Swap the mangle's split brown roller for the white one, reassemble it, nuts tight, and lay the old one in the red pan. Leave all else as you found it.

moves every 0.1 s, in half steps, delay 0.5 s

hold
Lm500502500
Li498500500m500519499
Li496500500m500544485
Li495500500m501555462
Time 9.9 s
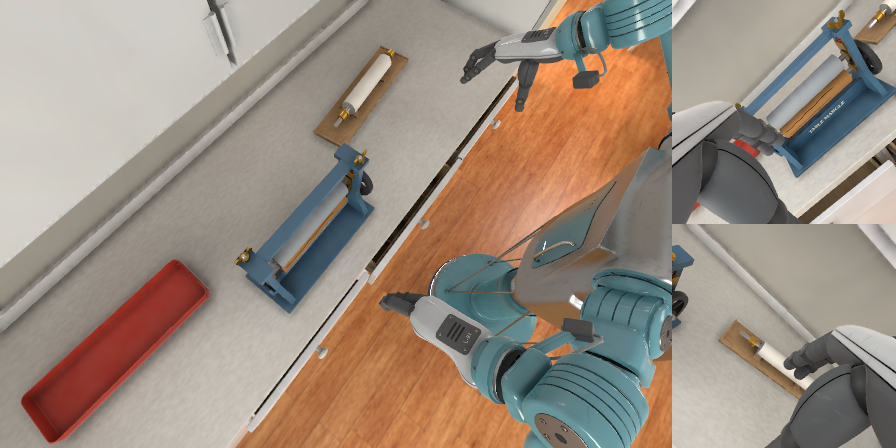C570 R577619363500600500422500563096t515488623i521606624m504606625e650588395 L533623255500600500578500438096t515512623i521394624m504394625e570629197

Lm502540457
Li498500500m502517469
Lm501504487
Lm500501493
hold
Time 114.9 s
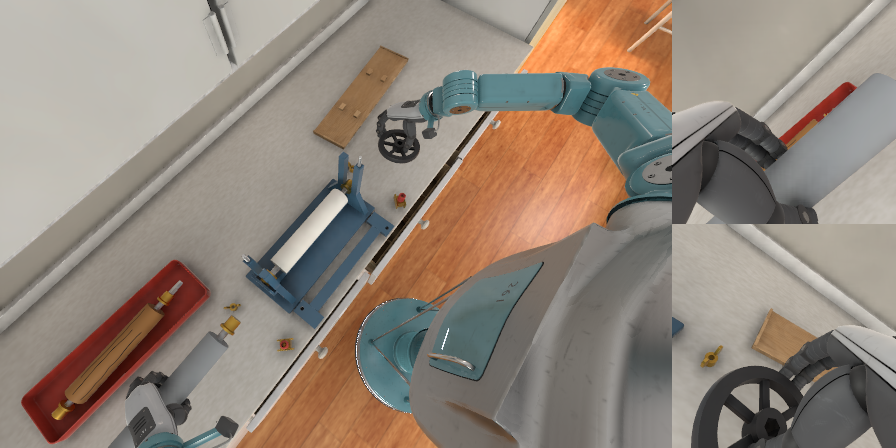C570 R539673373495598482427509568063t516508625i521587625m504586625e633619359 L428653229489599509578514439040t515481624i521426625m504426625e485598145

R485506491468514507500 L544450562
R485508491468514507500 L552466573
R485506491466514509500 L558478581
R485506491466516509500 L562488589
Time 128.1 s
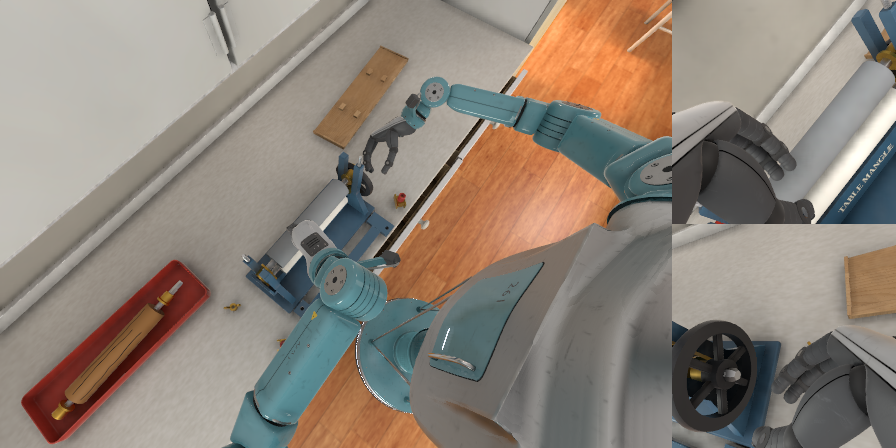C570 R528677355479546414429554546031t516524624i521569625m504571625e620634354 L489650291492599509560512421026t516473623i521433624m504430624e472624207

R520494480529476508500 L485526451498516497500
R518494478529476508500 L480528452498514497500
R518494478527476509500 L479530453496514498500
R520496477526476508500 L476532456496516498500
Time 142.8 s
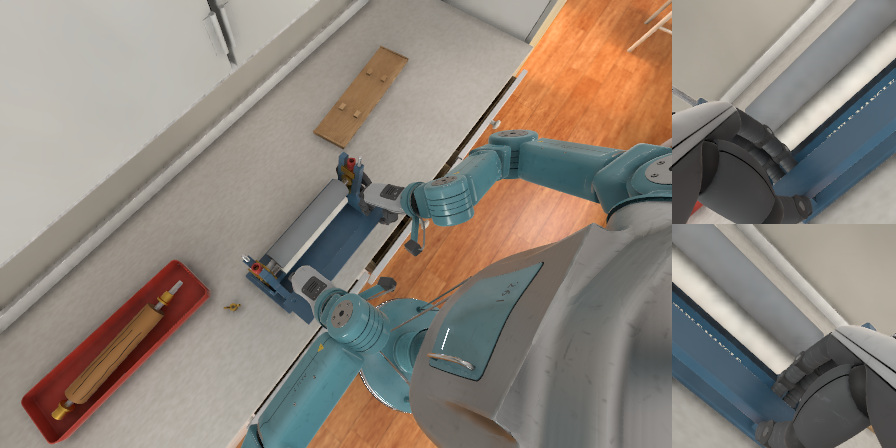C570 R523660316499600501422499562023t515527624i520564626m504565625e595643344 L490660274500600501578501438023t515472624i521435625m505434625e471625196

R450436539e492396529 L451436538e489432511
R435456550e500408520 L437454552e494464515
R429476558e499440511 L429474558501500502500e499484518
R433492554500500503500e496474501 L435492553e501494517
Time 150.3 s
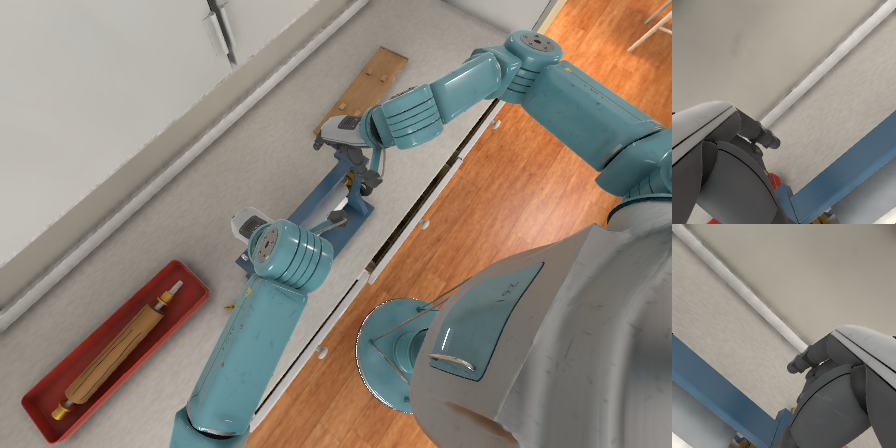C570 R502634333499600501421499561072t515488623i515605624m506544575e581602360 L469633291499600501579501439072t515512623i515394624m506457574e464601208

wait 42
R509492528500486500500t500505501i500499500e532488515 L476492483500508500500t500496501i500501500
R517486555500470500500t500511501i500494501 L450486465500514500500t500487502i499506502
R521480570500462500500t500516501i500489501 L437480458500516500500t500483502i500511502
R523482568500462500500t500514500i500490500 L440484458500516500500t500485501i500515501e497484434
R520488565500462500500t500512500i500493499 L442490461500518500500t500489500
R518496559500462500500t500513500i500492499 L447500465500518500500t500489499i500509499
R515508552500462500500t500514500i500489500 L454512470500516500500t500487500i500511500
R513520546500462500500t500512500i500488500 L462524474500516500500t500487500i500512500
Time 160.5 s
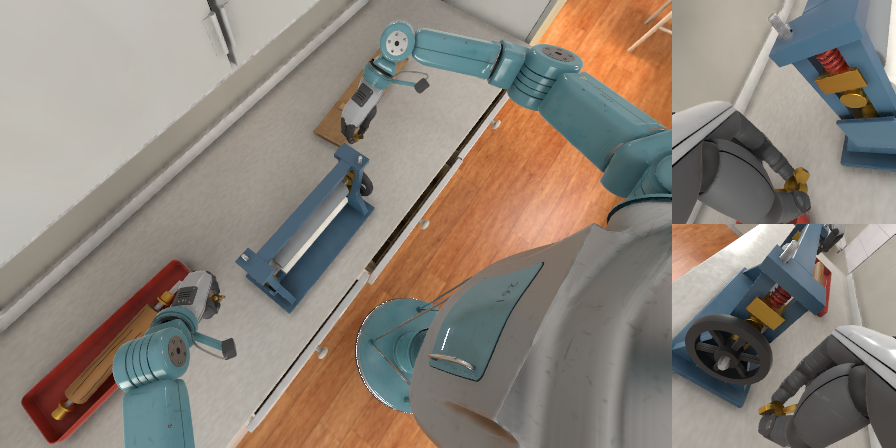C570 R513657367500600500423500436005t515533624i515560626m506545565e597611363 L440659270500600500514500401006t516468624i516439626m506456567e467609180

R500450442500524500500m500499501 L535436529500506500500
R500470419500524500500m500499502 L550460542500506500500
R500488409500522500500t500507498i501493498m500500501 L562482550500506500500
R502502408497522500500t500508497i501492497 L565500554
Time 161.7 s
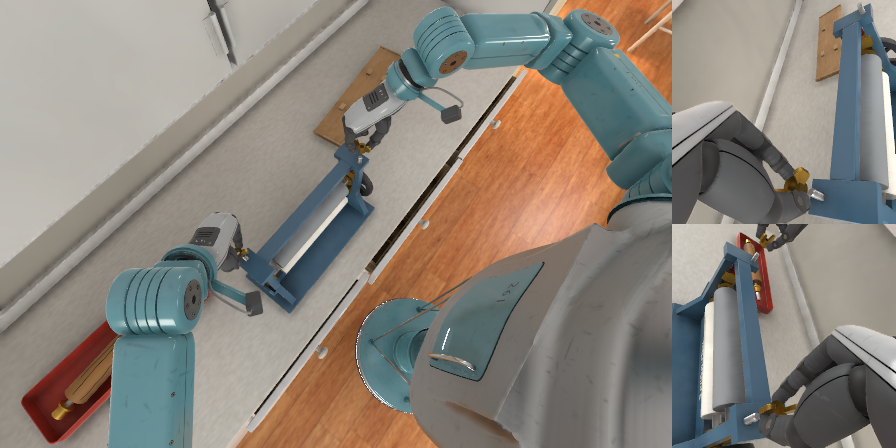C570 R514631338500600500402500478005t515533624i515560625m507545563e603599367 L458631285500600500503500400006t516468624i516439626m506456567e463598191

hold
R500502500
L500502500
R500504500
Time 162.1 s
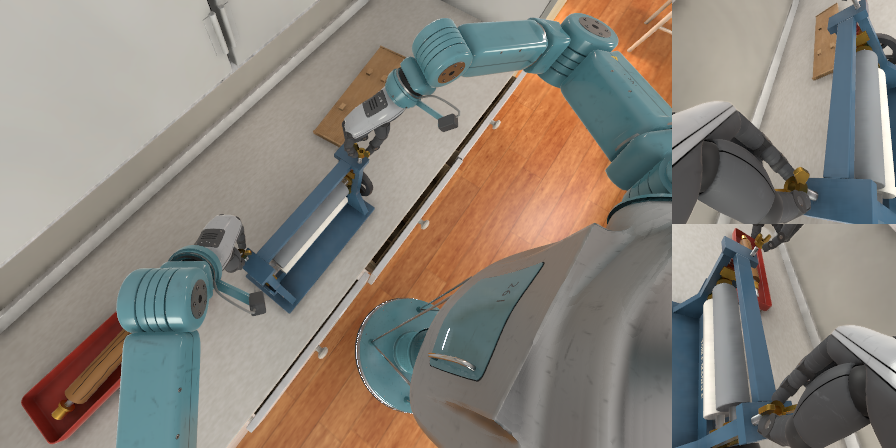C570 R514633338499600500402499480005t516533624i516561625m507544564e604600367 L458633286500600500502500400006t516468624i516439626m506456567e464599192

R498508501 L503506500
R500512500 L503508500
R500512500 L500510500
R500510500 L500508500
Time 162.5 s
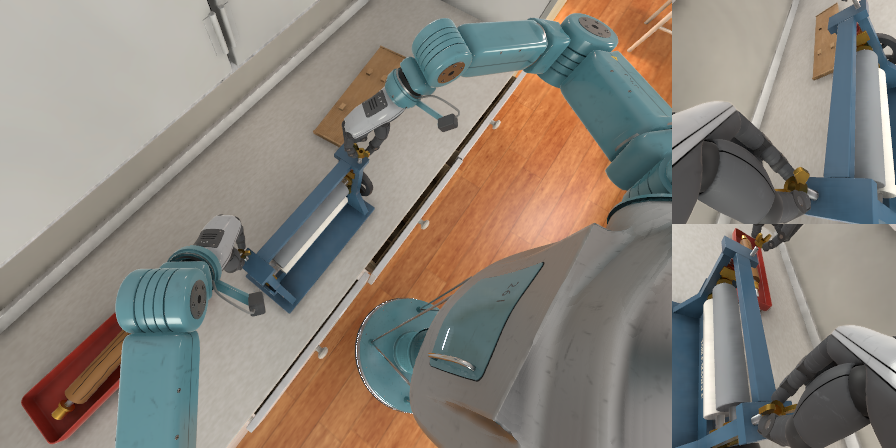C570 R513633338500600500402499480005t515533624i516561625m507544566e604600367 L458633286500600500503500400006t516468624i516439626m506456567e464599192

R500508500 L500506500
L500504500
R500502500
L500502500
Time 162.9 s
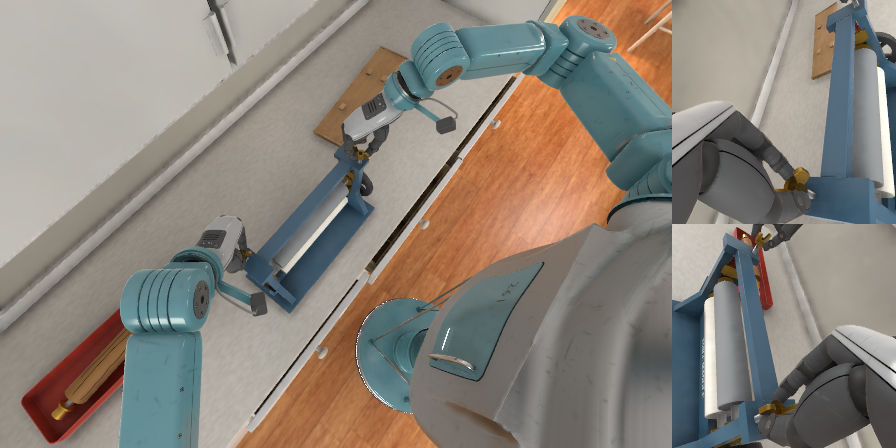C570 R513635338500600500402499480005t515533624i516561625m507544566e604601367 L459634286500600500503500400006t516468624i516439626m506456567e464600191

hold
hold
hold
R500506500t501509498i501491497m500500501 L500508500t501491497i501509497
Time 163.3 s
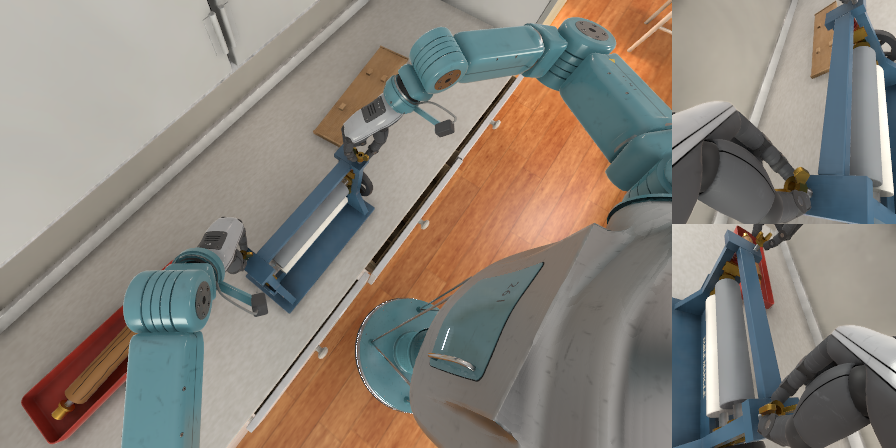C570 R513636338500600500402499480005t515533624i516561625m507544566e604602367 L459635286500600500503500400006t516468624i516439626m506456567e464600191

R500512500 L501516502e500500500
Rt500503499i500497499m500501500 Lt500497499i500503499
Rt500499500i500501500m500500499 L498504501t500501500i500499500
Rt500498500i500502500 Lt500502500i500498500
Rt500498500i500503500 Lt500502500i500498500
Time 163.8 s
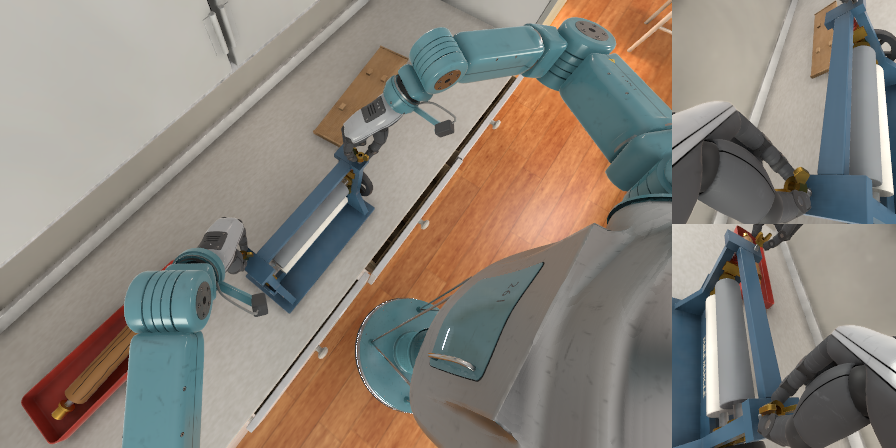C570 R513636338500600500402499480005t515533624i516561625m507544566e604602367 L459635286500600500503500400006t516468624i516439626m506456567e464600191

Rt500497500i500503500 Lt500503500i500497500
Rt500495500i500506500m500500502 Lt500506500i500493500m500500501
Rt500489500i500510500m500500505 Lt500511500i500489500m500500502
Rt500485500i500514500 Lt500514500i500485500
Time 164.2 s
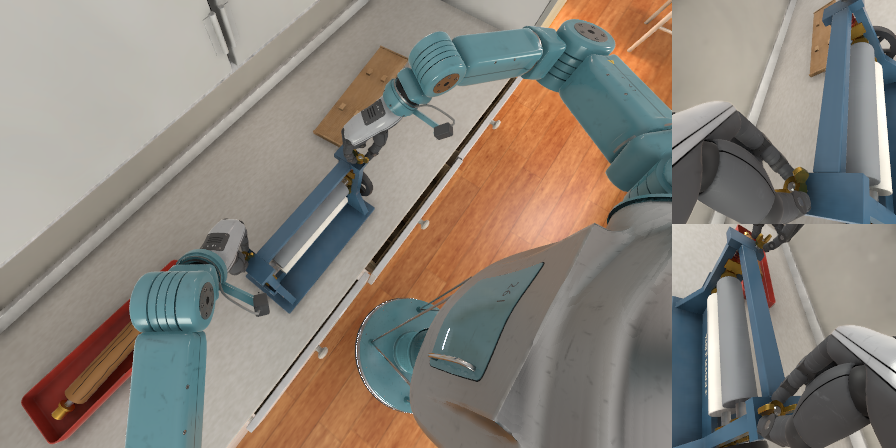C570 R513638338500600500402499480006t516532624i516562625m507544566e604602367 L459638286500600500503500400007t516469624i515438625m506456567e464600191

Rt499484500i499516500m500500505 Lt500516500i500485500m500500502
Rm500500504 Lt500510500m500500505
Rt500494500 Lm500500505
hold
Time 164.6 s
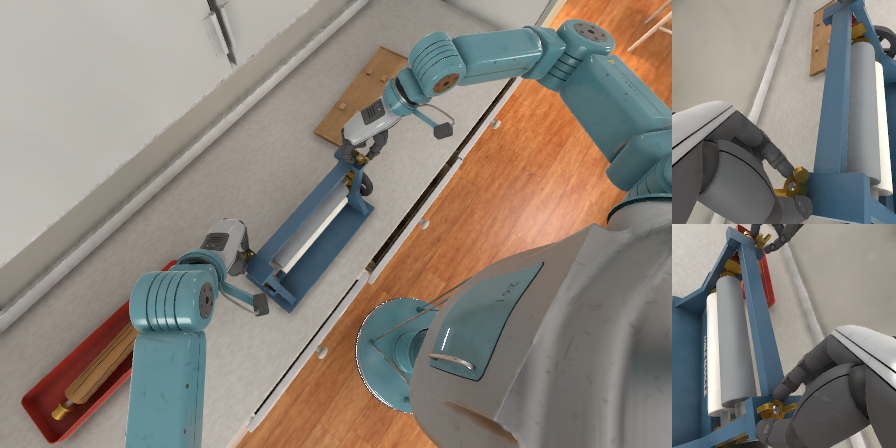C570 R513638338500600500402499480013t516527624i516567625m507544567e604602367 L458638286500600500503500400014t516474624i516433625m506456568e464600191

hold
R502500503 L503500498502500499500
R519500518497500510500 L523500490512500499500
R537500532496500521500 L544500478521500501500
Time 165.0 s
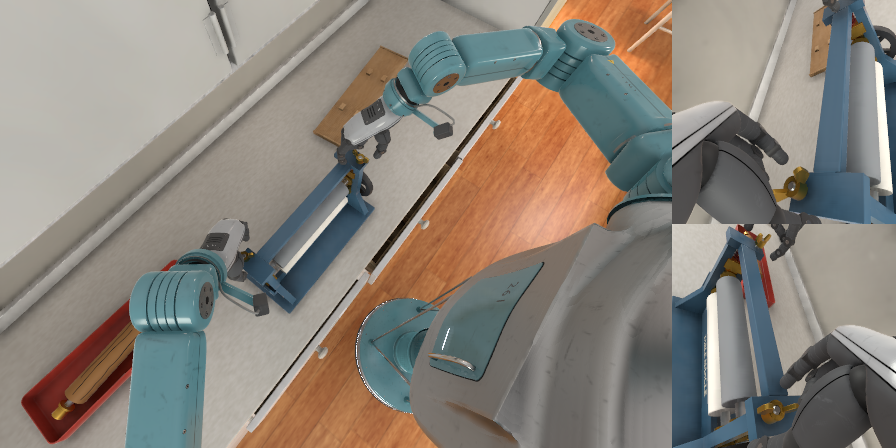C570 R513638338500600500402499480038t515511625i515584625m507543573e604602367 L458638286500600500503500400038t515489624i516417625m506457572e464600191

R541500534498500517500 L550498461517500502500
R537498527e553490499 L538498445
R534500514i500497500e543484500 L500502439
R537500499 L467502442
R536502482i500495500 L449500464
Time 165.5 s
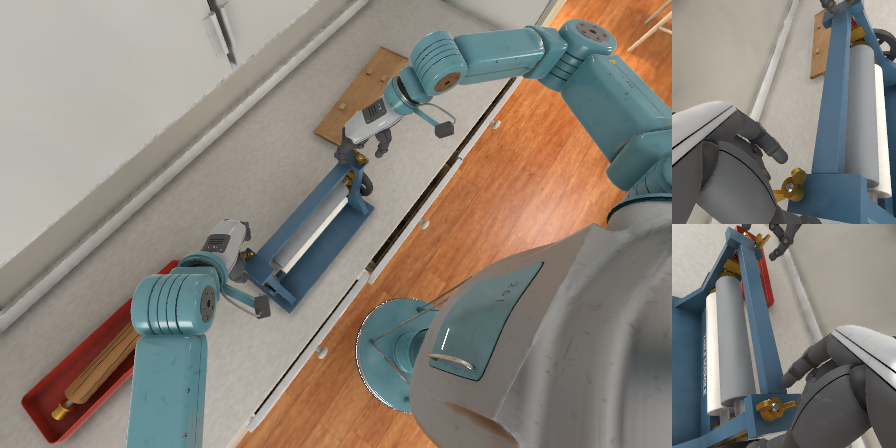C570 R514638339497600499402497480040t515509625i515584625m507544574e607603367 L460638285500600503503503400039t515490624i516416625m506456574e464601189

R528502471 L444500490
R511500461i502494501 L452500517
R494500459 L463500531
R476500466 L484500541
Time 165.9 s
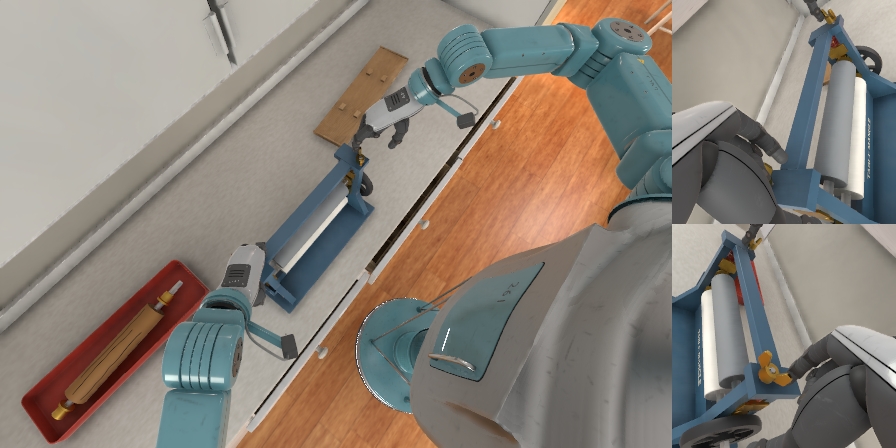C570 R522637345489599498403489480041t515509625i515587625m507544574e620601367 L466638276499599511503511401039t516490624i516416625m506456574e467601175

R464502477 L503500543i499498500
R459502496i501503500 L525502539e492498529
R461502515i500504499 L541502524i499496500
R472502529i499505499 L547502499
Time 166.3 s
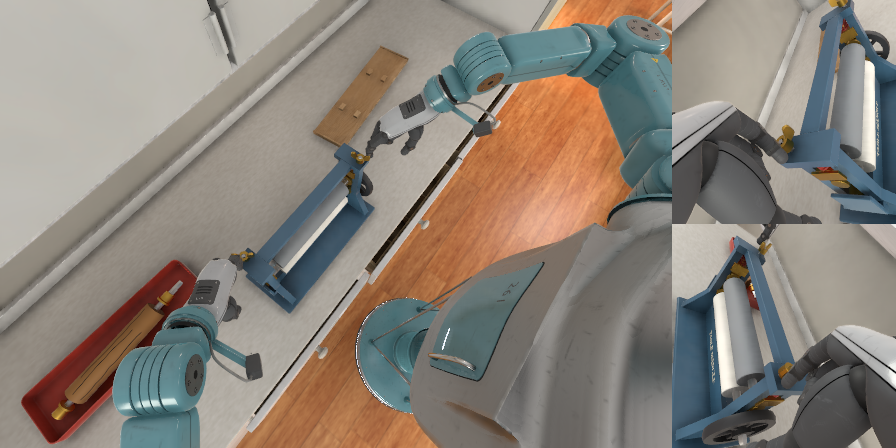C570 R528638340490599498402489481039t515509625i514583625m507544574e625601366 L456638272500599511502511401039t516490624i516416625m506456574e468601173

R485500537i499506499 L540500476i501497499
R502498539 L522500460i501499500
R518500536i498504500 L503500455i502502500
R534500524 L481500462
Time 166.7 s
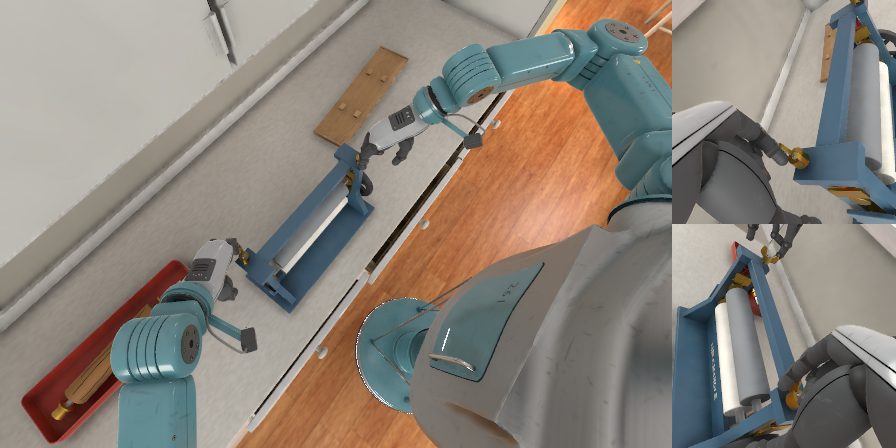C570 R521638335490599498403490480037t515509625i516579626m507544574e617602367 L456638280500599511503511401038t516490624i515418626m506456574e466602181

R540500509i498499500 L462500474i501506500
R538500491i499496500 L453500498i500507500
R532502475i500494501 L454502518i499507500
R519502465i501493501 L470502536
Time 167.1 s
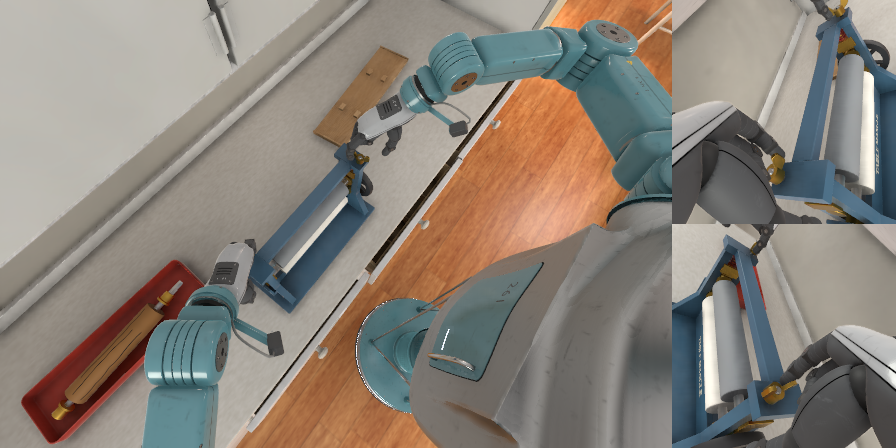C570 R518638341490599498403490480040t515509625i516586625m507544574e615603367 L463638277499599511503511401042t516490624i514411625m506456574e467601176

R504502459i502493501 L490502546i498501500
R485502461 L513502543i498498500
R468502469 L533502533i498495500
R461502485 L546502510i499494500
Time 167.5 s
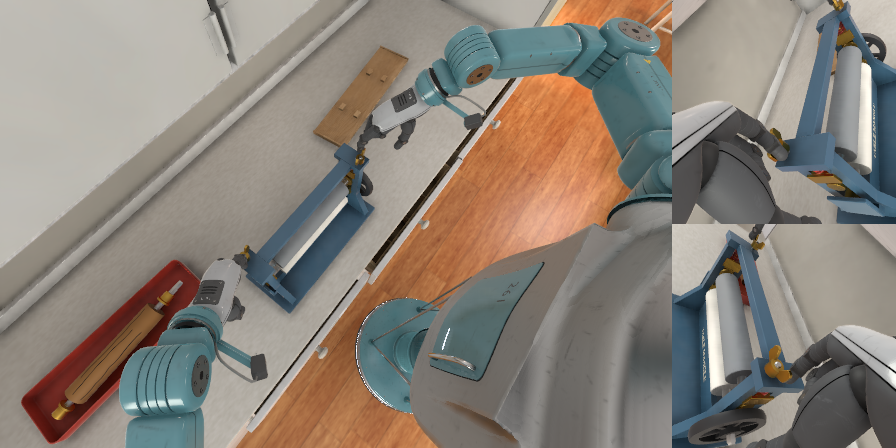C570 R525638344490599498403489480043t515509625i514590625m507544574e623601367 L458638272500599511502511401040t516490624i517415625m506456574e468601172

R460502504i501502500 L546502487e504492482
R466500521i501504499 L531500468i501497501
R477500533 L512500457i502500501
R495500539i500505500 L488502459i502503501
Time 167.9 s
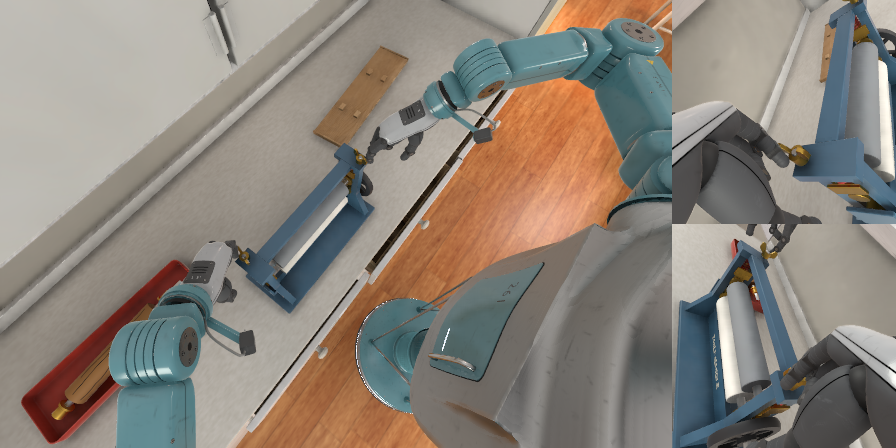C570 R526638337490599498402489481038t515509625i514581626m507544574e623602366 L455638279500599511502511401036t515490624i515421625m506456574e466602180

R511500540i499505500 L467500467i502506500
R526500533i498503500 L456500489i501507500
R536500520 L453500508i500507500
R538500501i498498500 L463500531
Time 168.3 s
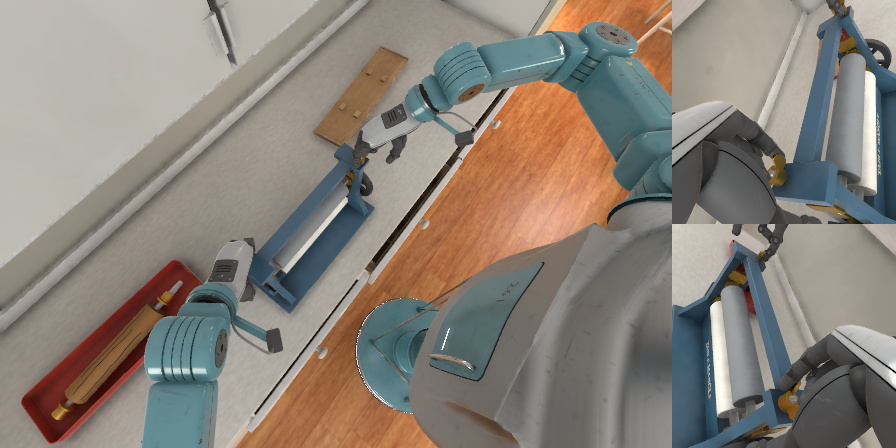C570 R519638337490599498403490480037t515509625i516580626m507544574e614603367 L463638278499599511503511401041t516490624i513412625m506456574e466601177

R536502485i499495500 L479500544i498502500
R525502470i500494500e522492498 L504502545i498499499
R513500462i501493500e503494500 L527502538i498496499
R495500458i502494501e482500504 L543500520i499495500
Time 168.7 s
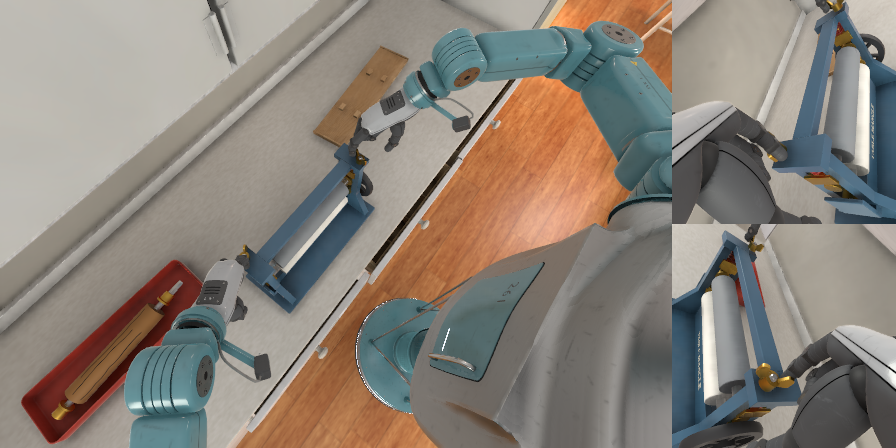C570 R520638344490599498403490480041t515509625i516588625m507544574e618603367 L459638271500599511502511401040t516490624i517414626m506456574e468601172

R479502460i502496501 L547500499i500495500
R466502473 L537500476i501496500
R461502490 L522502460i502499500
R463502511i501503500 L498500456
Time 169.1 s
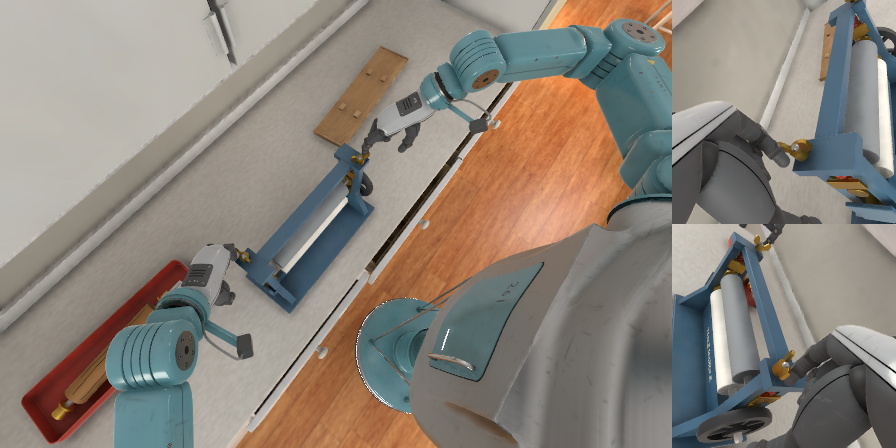C570 R527638342490599498402489480042t515509625i513588625m507544574e625601366 L454638278500599511502511401036t515490624i515421625m506456574e466602179

R470502526i501505500 L475500461i502504501
R484500538 L458500479i501505501e505492484
R499500541i499506500 L452502500i500506500e498496507
R518500536i498504499 L459502522i499505500e491500527
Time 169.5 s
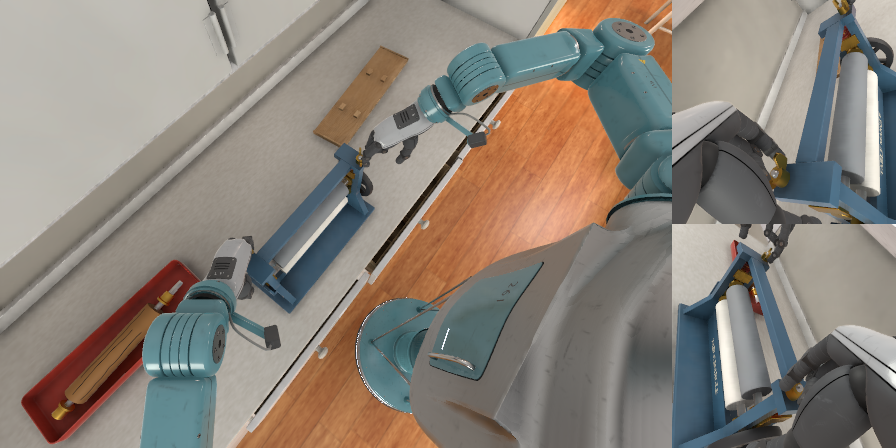C570 R524638335490599498403489480037t515509625i515579626m507544574e619602367 L463638279499599511503511401040t516490624i513413625m506456574e466602179

R531502527 L472500539e488504540
R539502511 L496500546i498500500e487502545
R541500494i499497500 L517502545i498498500
R533500477i499495501 L538502529i499496500
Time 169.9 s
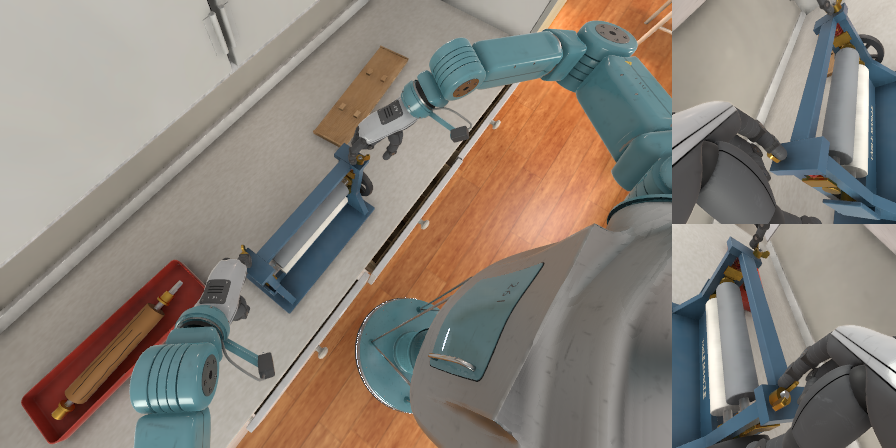C570 R518638339490599498403490480038t515509625i517582626m507544574e614603367 L460638271500599511502511401041t516490624i517413626m506456574e468601172

R521500466i500493501 L547500509i499496500
R505500458i501493501 L543500484i500496500
R488500459i502494500 L531502465i501498500
R471502467 L510500457
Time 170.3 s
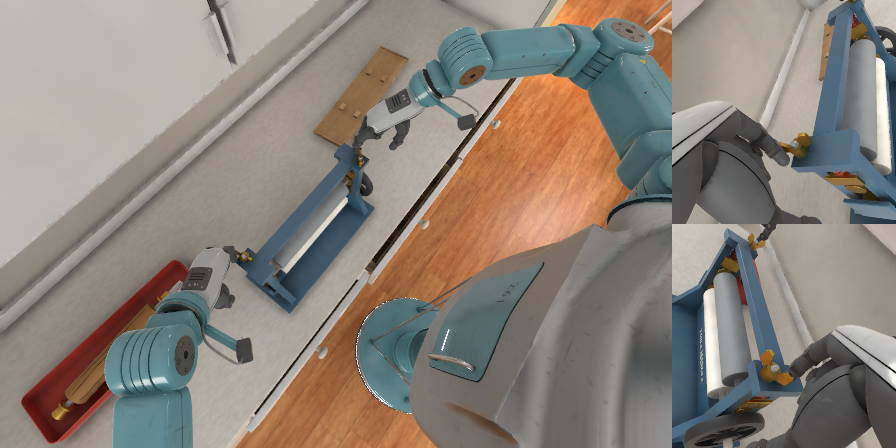C570 R523638344490599498403490480042t515509625i515590625m507544574e621602367 L454638277500599511502511401037t515490624i516420626m506456574e466601178

R461502480i502500500 L487500457
R458502502 L467502470i501504500
R464502518i501504500 L453502486i501505500
R476500531i500505500 L457500506i500506500
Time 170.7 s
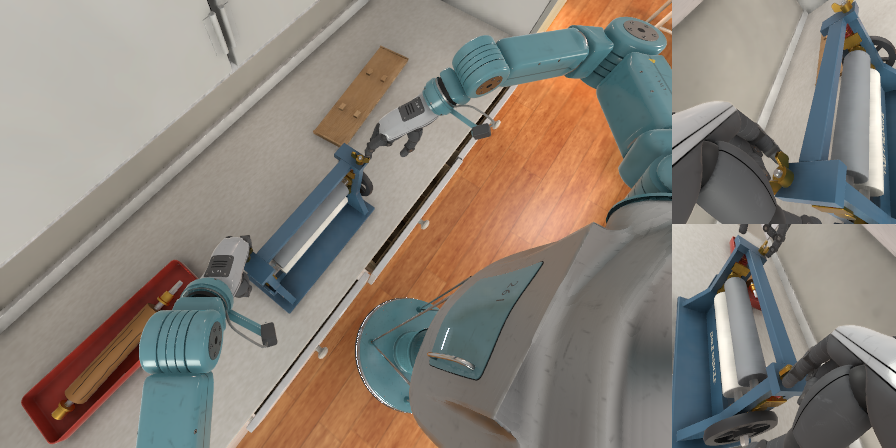C570 R527638339490599498402489481040t515509625i513584625m507544574e624601366 L462639280499599511503511401040t516490624i513415625m506456574e466601179

R488500537i500505500 L463500521i499504500
R501500534i499505500 L478500530
R509500528i499503500 L489502529i498499500
R514500517 L498502524
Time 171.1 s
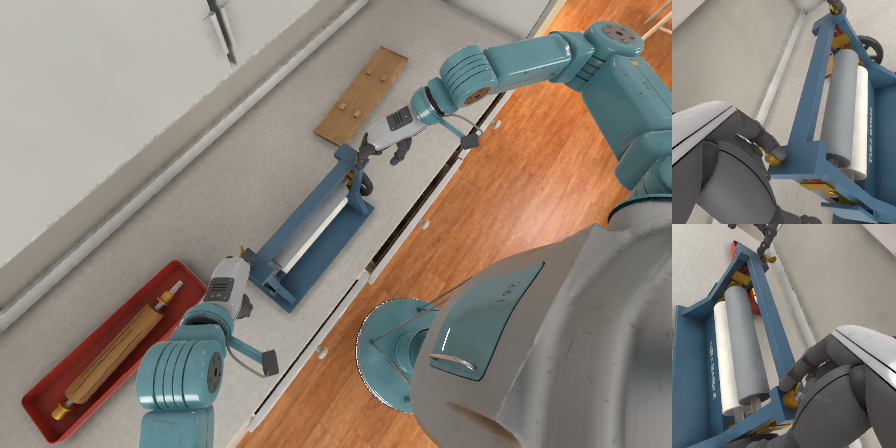C570 R521639335490599498403490480037t515509625i516579625m507544574e616603367 L461639272500599511502511401041t516490624i515412625m506456574e468601172

R513500513i498499500 L502502519i498494500
R507500509i498497500 Li499491500
Ri498494500 Li499489500
Ri498493500 Li500487499
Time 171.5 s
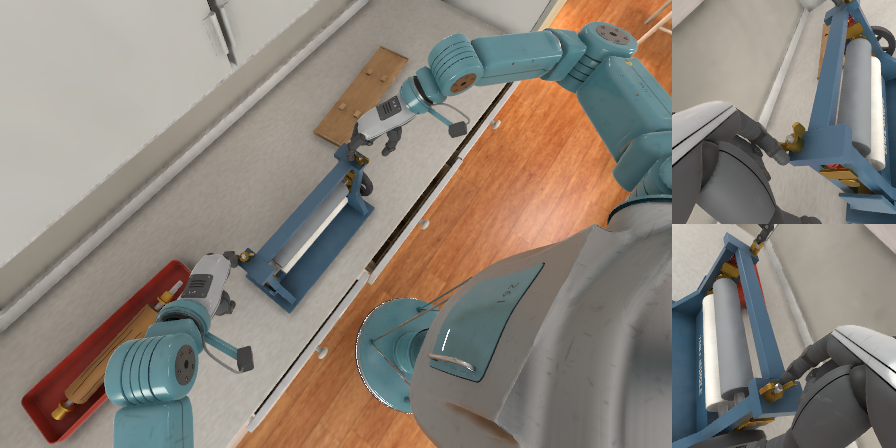C570 R518639341490599498403490480040t515509625i517585625m507544574e615603367 L454639274500599511502511401038t515490624i516420625m506456574e467601176

Ri499492500 L503504508i500486499
Ri499491500 Li500485499
Ri499490500 Li499485499
R503502508i499490500 Li499484499
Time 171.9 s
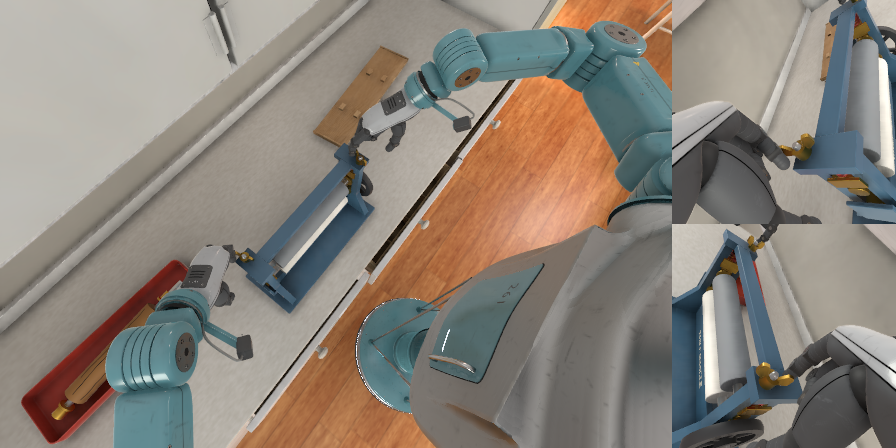C570 R520638343490599498403490479043t515509625i516590625m507544574e618603367 L453638277500599511503511401035t515490624i515424625m506456574e466602179

Ri499489500 Li500484499
Ri499489500 Li500484499
Ri499488500 Li500484499
Ri499488500
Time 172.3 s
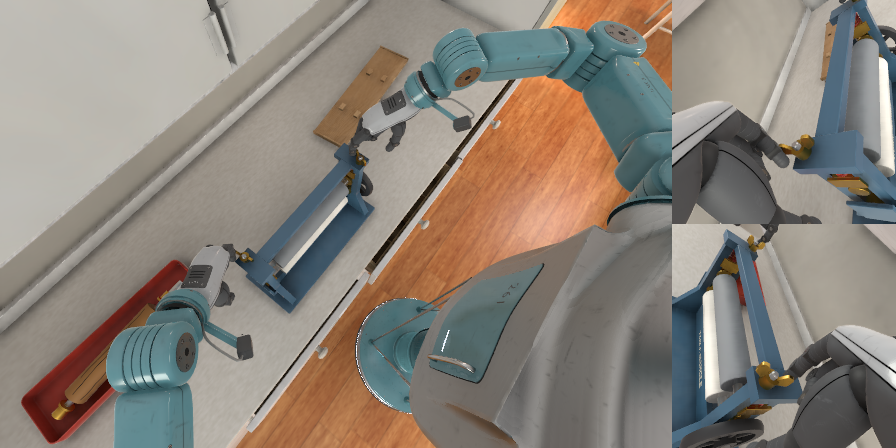C570 R520638343490599498403490479042t515509625i515589625m507544574e618603367 L453638277499599511503511401036t515490624i515422625m506456574e466602179

Li501486499
Ri499488500 Li502495499
Li501507501
Ri500491499 Li500511501
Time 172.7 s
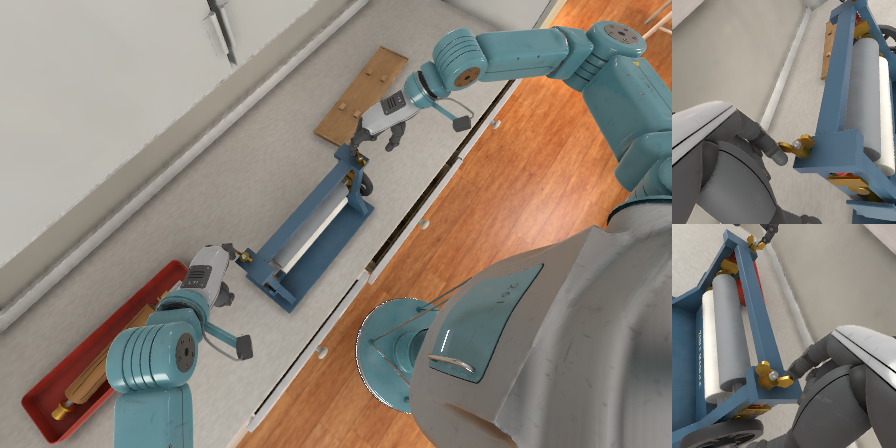C570 R520638343490599498403490479041t515509625i515587625m507544574e618603367 L453639277499599511503511401038t516490624i515418625m506456574e466602178

Ri501492499 Li500511501
R499500506i501493499 L494500499i500510501
R492498509i501495500 L486498498i500510500
R487490513i501496500 L483490498i501509500
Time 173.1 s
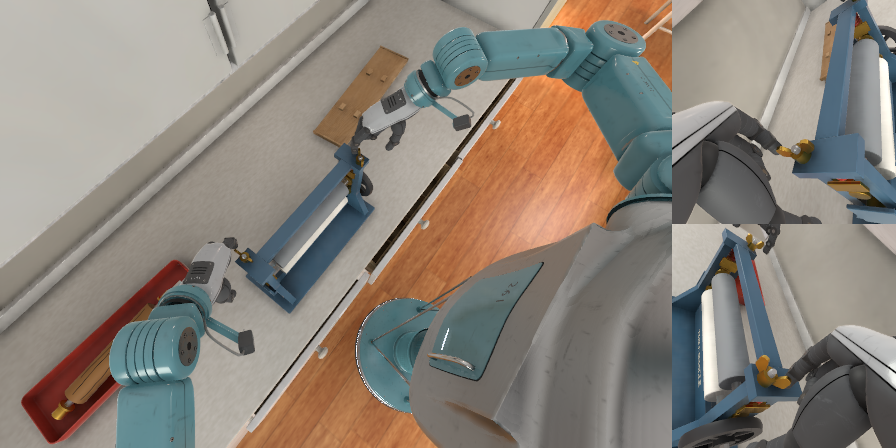C570 R520639344490599498403489480039t515509625i514583626m507544574e618603367 L454639279500599511502511401046t516490624i515403624m506456574e466602179

R487478510i501499500 L484476502i500503500
R492464506i500506500 L490464503i500498500
R498454501i500507500 L498454501
R508446497i500506500 L509442488e498470491
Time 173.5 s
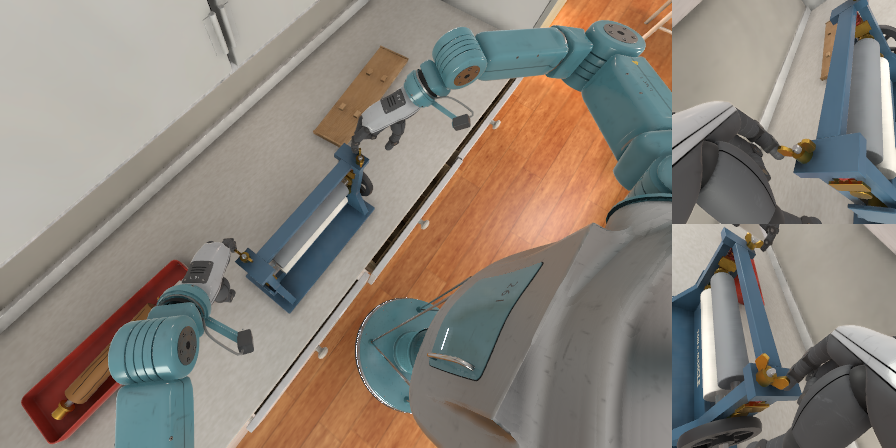C570 R520639345490599498403490480038t515509625i514581625m507544574e618603367 L453639279500599511503511401042t516490624i515411625m506456574e466602180

R518442494e510472503 L520432467i500499500
R535446490e527470502 L533432444
R553456487 L543442426
R565466482 L540460434
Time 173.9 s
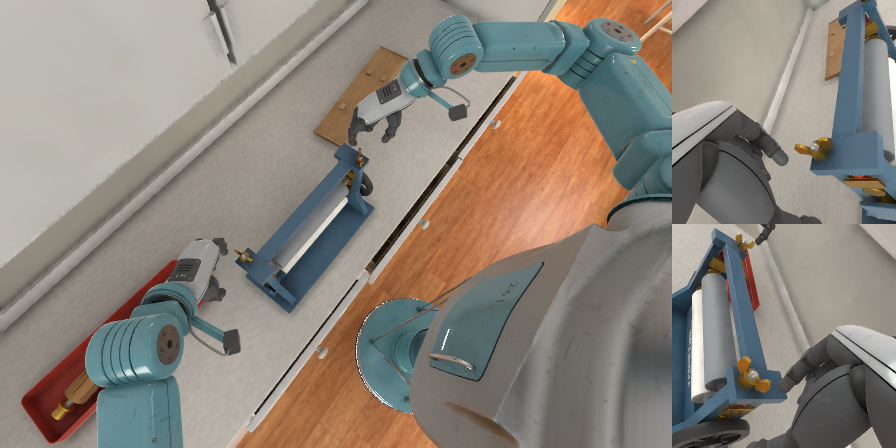C570 R517634347490599498403490480036t515509625i515578625m507544574e615602367 L450634279500599511502511401038t515490624i515418625m506456574e465600181

R569468482 L521480466
R553476487
R525490496
R504498499 L498502501
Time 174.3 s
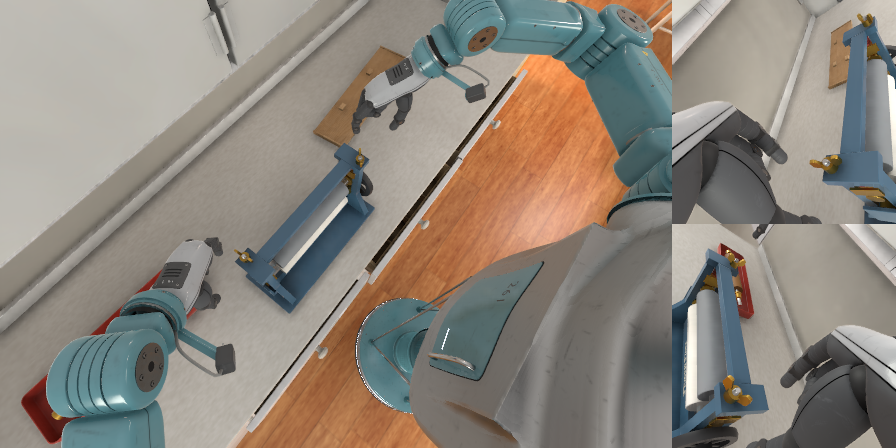C570 R521623346490599498403490480039t515509625i515584625m507544574e617596368 L454621272499599511503511401039t515490624i515416625m506456574e466594175

hold
hold
hold
hold
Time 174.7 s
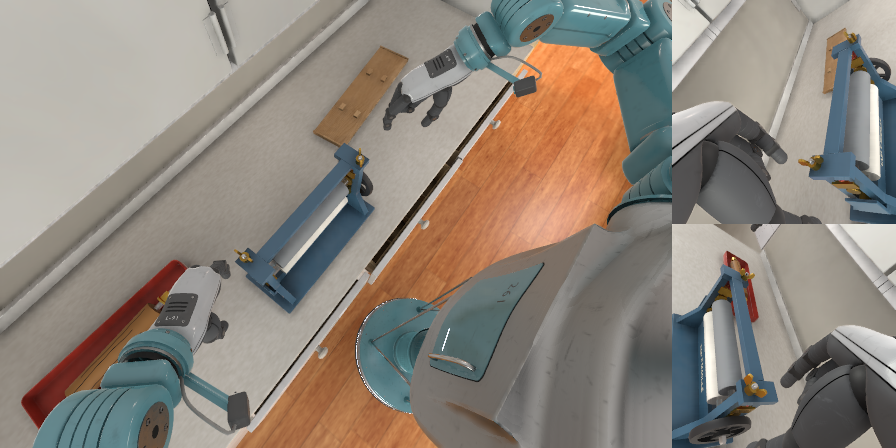C570 R534616342489599498403489480039t515509625i515584625m507544574e629593366 L459616264499599511503511401039t515490624i515416625m506456574e469592167

hold
hold
hold
hold
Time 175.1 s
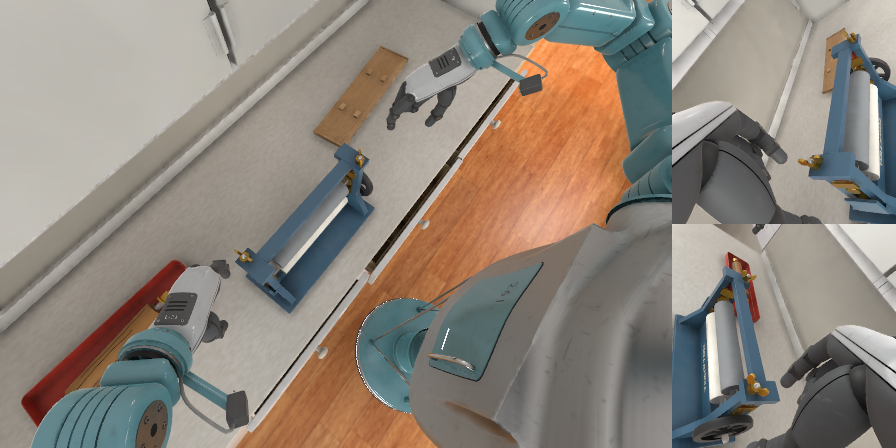C570 R535616342490599498403490480039t515509625i515584625m507544574e629593366 L459616264500599511502511401039t515490624i515416625m506456574e469592167

hold
hold
hold
hold
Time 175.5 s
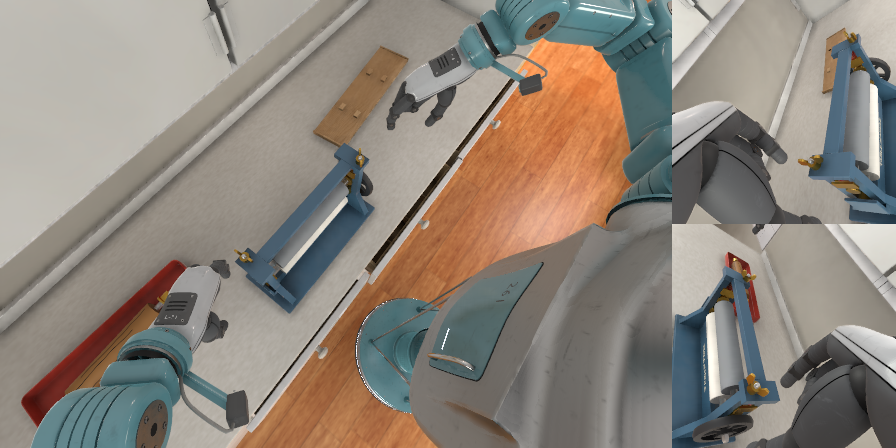C570 R535616342490599498403490480039t515509625i515584625m507544574e629593366 L459616264500599511502511401039t515490624i515416625m506456574e469592167

hold
hold
hold
hold
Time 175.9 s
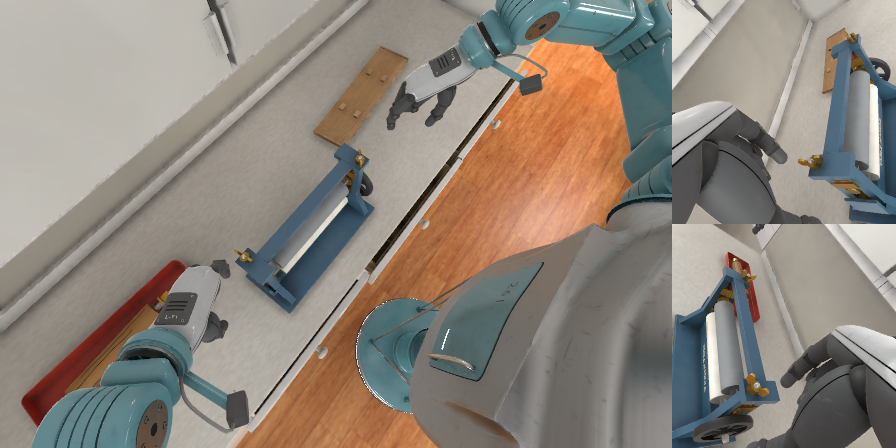C570 R535616342490599498403490480039t515509625i515584625m507544574e629593366 L459616264500599511502511401039t515490624i515416625m506456574e469592167

done
